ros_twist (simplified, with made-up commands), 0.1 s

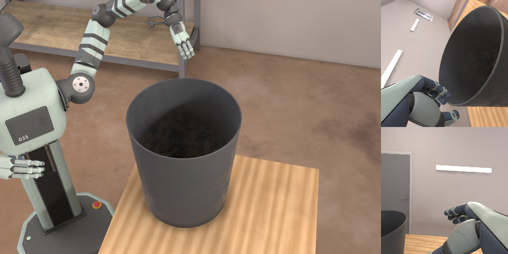R 487 -61 642, -15 80 -59, 86 40 32, 81, tips 13 -10 103, 18 89 104, 3 90 105, -11 90 102. L 202 590 544, 24 26 -94, -94 32 -15, 22, tips 13 -24 104, 18 -58 105, 3 -58 105, -11 -61 102. Camera 1346 -89 1552, -59 36 -72, 53 85 -1

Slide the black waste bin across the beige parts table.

right_twist: {linear: {x: 0.000, y: 0.000, z: 0.000}, angular: {x: 0.00, y: 0.00, z: 0.00}}
right_gripper: {position: 0.081}
right_thumb: {thumb_x: 0.000, thumb_y: 0.000, thumb_z: 0.000}
right_index: {index_x: 0.000, index_y: 0.000, index_z: 0.000}
right_middle: {middle_x: 0.000, middle_y: 0.000, middle_z: 0.000}
right_ring: {ring_x: 0.000, ring_y: 0.000, ring_z: 0.000}
left_twist: {linear: {x: -0.075, y: 0.187, z: 0.044}, angular: {x: 0.09, y: 0.14, z: 0.66}}
left_gripper: {position: 0.031}
left_thumb: {thumb_x: -0.001, thumb_y: 0.022, thumb_z: -0.003}
left_index: {index_x: 0.000, index_y: -0.041, index_z: 0.000}
left_middle: {middle_x: 0.003, middle_y: -0.038, middle_z: 0.002}
left_ring: {ring_x: 0.000, ring_y: -0.027, ring_z: 0.000}
